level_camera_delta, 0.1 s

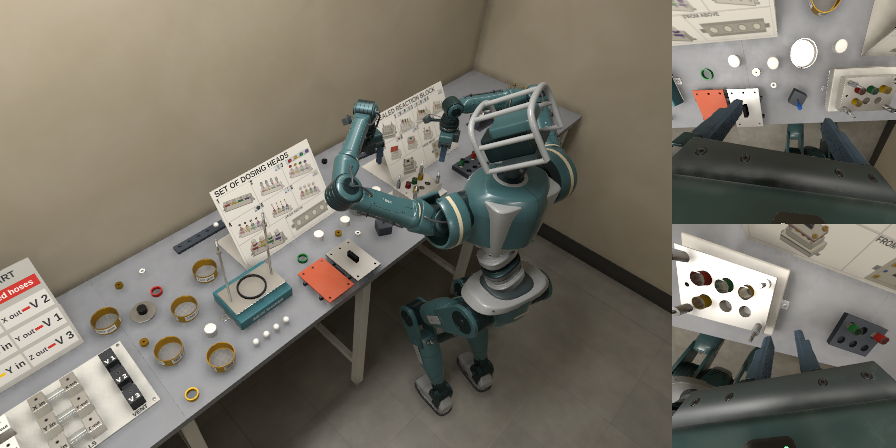R 407 1100 1469, 0 100 0, 29 0 96, 30. L 92 984 1260, 1 100 1, 89 -1 46, 110. Base. Camera 2094, 0 71 71, 100 0 0

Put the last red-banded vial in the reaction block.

R537500537500518500500 L500500500
